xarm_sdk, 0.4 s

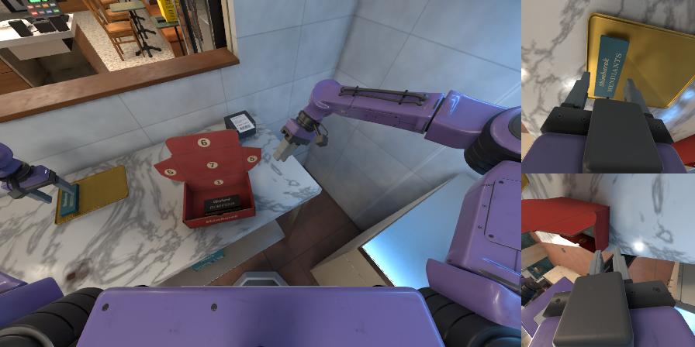R 497 -65 173, -26 51 -82, 36 -73 -57, 21. L 419 724 54, 0 0 -100, 49 -87 0, 63. Base. Head 0 55. Camera 122 0 611, 57 0 -82, 0 -100 0
right.set_servo_cartesian([497.2, -65.5, 173.1, -145.0, 0.2, 26.6])
right.set_gripper_position(185)
left.set_servo_cartesian([418.7, 724.2, 54.0, 179.9, 0.1, 29.2])
left.set_gripper_position(572)
base.move(0.0, 0.0, 0.0)
head.move(0.0, 55.1)

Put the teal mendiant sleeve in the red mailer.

right.set_servo_cartesian([497.3, -65.4, 173.1, -145.0, 0.2, 26.6])
left.set_servo_cartesian([418.9, 722.8, 21.7, 179.9, 0.1, 29.2])
